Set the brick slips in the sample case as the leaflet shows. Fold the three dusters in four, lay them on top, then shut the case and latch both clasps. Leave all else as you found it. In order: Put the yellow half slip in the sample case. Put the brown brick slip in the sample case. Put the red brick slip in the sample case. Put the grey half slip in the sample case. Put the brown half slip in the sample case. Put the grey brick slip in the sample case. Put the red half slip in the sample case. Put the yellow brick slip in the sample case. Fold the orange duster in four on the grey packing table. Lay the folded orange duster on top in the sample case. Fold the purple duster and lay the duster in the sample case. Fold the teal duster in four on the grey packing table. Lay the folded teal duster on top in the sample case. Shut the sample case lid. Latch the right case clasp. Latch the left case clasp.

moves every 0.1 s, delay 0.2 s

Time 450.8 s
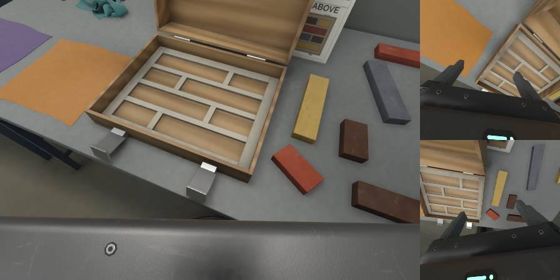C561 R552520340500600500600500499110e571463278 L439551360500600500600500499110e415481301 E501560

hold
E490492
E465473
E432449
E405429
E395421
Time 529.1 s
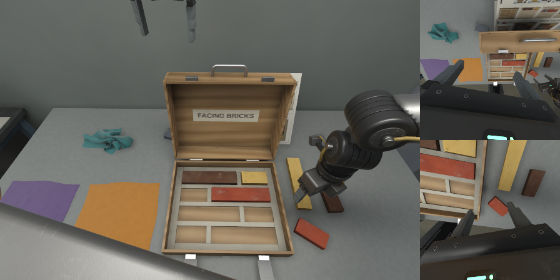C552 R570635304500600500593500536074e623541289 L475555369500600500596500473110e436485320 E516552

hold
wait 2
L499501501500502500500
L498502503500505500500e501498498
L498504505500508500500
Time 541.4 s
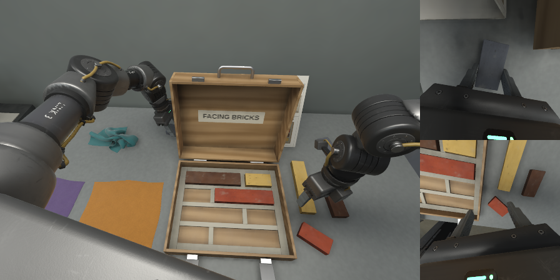C552 R571635302500600500594500534074e624541287 L459667394528596491470500405050e427569344 E517552

L457478486e455478490
L469482474e452481485
L482485462500498500500e448484481
L493488453500496500500e449488477
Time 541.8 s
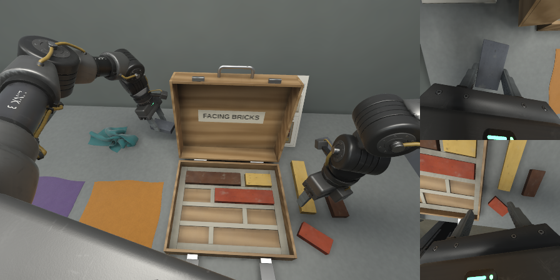C552 R571635302500600500594500534074e624541287 L444657391528596491470500404050e410558342 E517552

L496491450500494499500e453491476
L498494449499494499500
L498495449499493499500
L498498450499493500500
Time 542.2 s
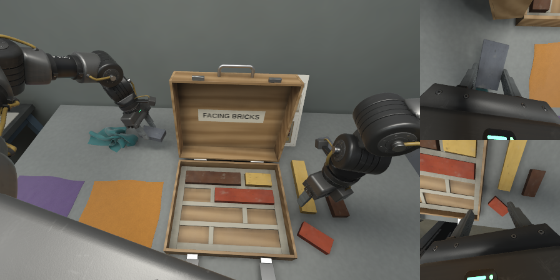C552 R571634302500600500594500534074e624541287 L438651373528596494475501403050e389552333 E517552

L500497450499494500500
L507498451499495500500
L516500454500495500500
L526501458500495499500
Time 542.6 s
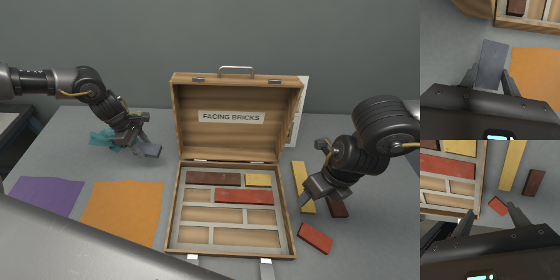C552 R571635302500600500594500534074e624542287 L438651353529596496485500401050e376553323 E517552

L533502462499495499500e512505510
L538502467499496500500e521504519
L541503470500497500500e529506524
L544503474500498500500e537509527
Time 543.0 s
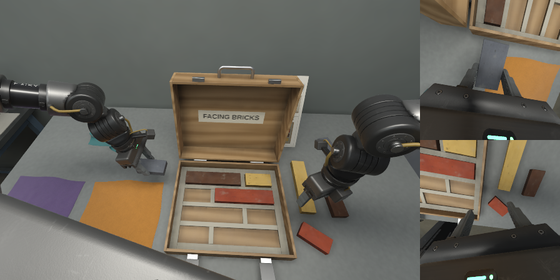C552 R571635303500600500594500534074e624542287 L448651335529596498492500400050e375556322 E517552

L545505478e543511528
L546509484500499499500e549513526
L545515489
L539519494
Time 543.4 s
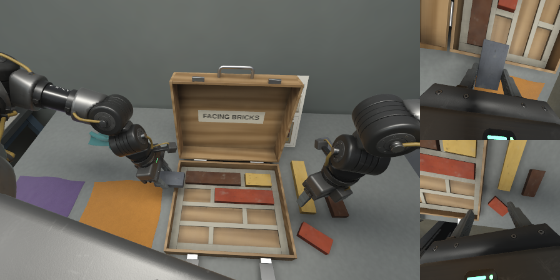C552 R571635303500600500594500534074e624541287 L465653325529596499496500400050e390559333 E517552

L531522495
L520523497500500500500
L511522498
L504518500
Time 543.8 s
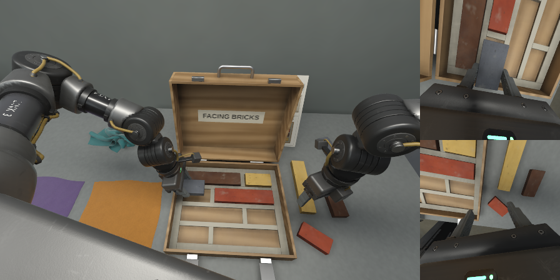C552 R571635302500600500594500534074e624541287 L481660321529596499496500400050e408566340 E517552

L501513500
L500507500
L500502500
hold
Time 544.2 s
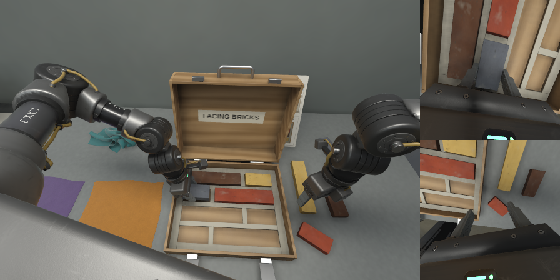C552 R571635303500600500594500534074e624541287 L484669321529596499496500400050e412573340 E517552

hold
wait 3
L500501499
L501502499
hold
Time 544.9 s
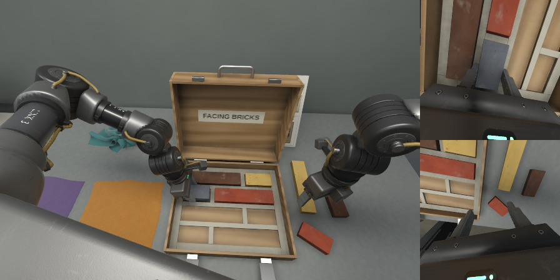C552 R571635303500600500594500534074e624541287 L484669321529596499496500400050e412574340 E517552

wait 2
L500500499
L500501499
L500502499
L500502500
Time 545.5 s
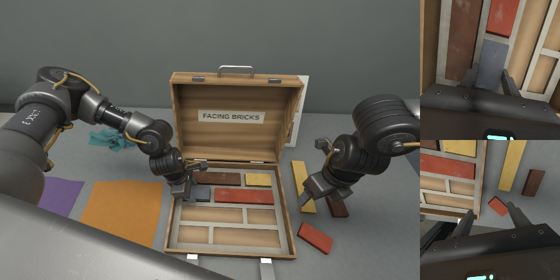C552 R571635303500600500594500534074e624541287 L485670321529596499496500400050e412574340 E517552

L500502500
L500502500
L500503500
L500504500e501501500
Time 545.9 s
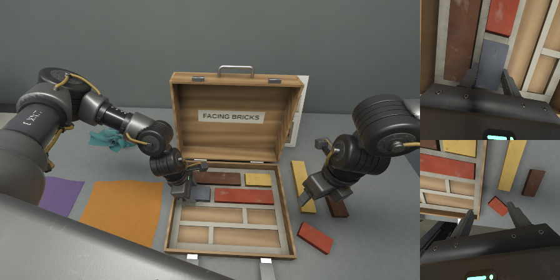C552 R571635303500600500594500534074e624541287 L485671321529596499496500400050e412575340 E517552

L500505500
L500499500500500500500
hold
L500498500500500499500
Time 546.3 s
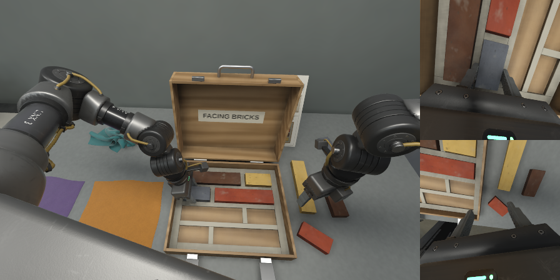C552 R571634303500600500594500534074e624541287 L485671321529596499496500400050e413574341 E517552

hold
hold
hold
hold
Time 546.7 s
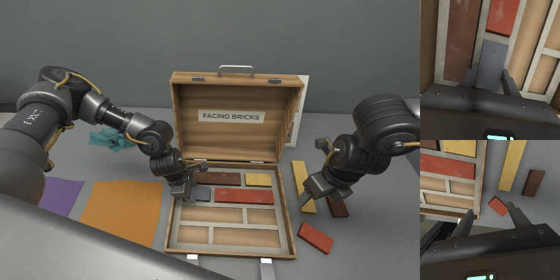C552 R571634302500600500594500534074e624541287 L485671321529596499496500400050e413574340 E517552

L500501500
L500502500
L500502500
L500503500
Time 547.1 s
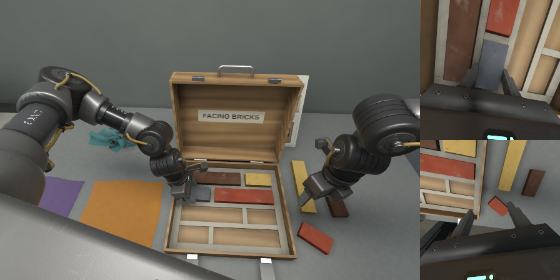C552 R571634303500600500594500534074e624541287 L485671321529596499496500400050e412574340 E517552

hold
L500502500
hold
hold
hold
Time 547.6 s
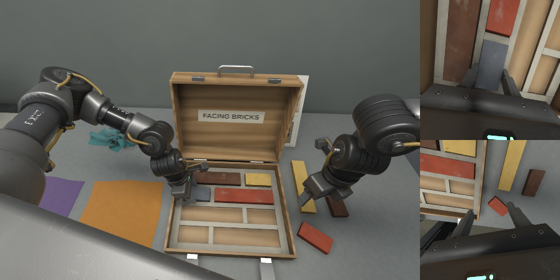C552 R571634303500600500594500534074e624541287 L485671321529596499496500400050e413575341 E517552

L500502500
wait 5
L500502499
hold
L499502499
L498502499
L498502500
hold
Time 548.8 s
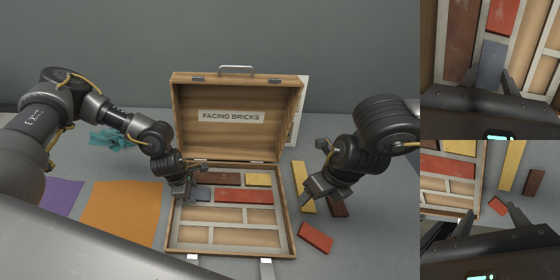C552 R571634303500600500594500534074e624541287 L485671321529596499496500400050e413575340 E517552

L498503501
hold
L499502502
hold
L500502502
hold
L501503501
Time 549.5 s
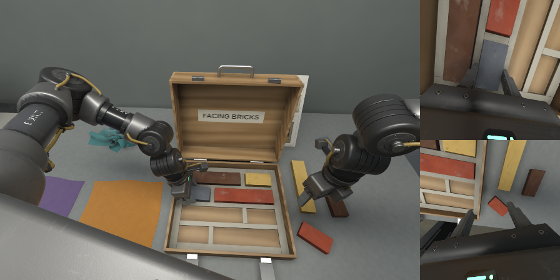C552 R571634303500600500594500534074e624541287 L485671321529596499496500400050e412575341 E517552

L501502500
hold
L501502501
L500502501
hold
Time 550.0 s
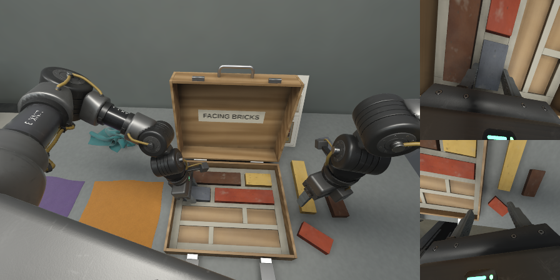C552 R571634303500600500594500534074e624541287 L485671321529596499496500400050e413575340 E517552

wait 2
L500502500
L500502498
hold
L499502498
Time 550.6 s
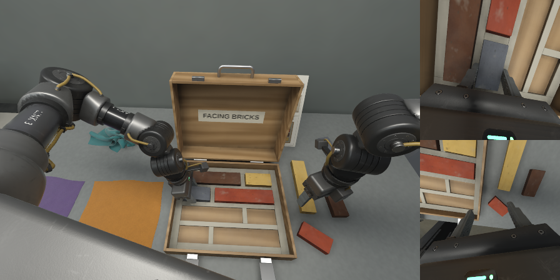C552 R571634303500600500594500534074e624541287 L485671321529596499496500400050e413575340 E517552

L498502497
hold
L497503498
L496503498
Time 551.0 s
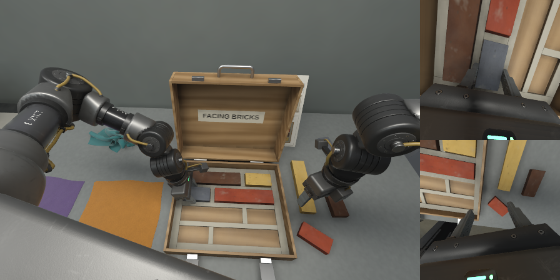C552 R571634303500600500594500534074e624541287 L485671321529596499496500400050e412575340 E517552

L496502498
L495502499
L495503500
L495503500
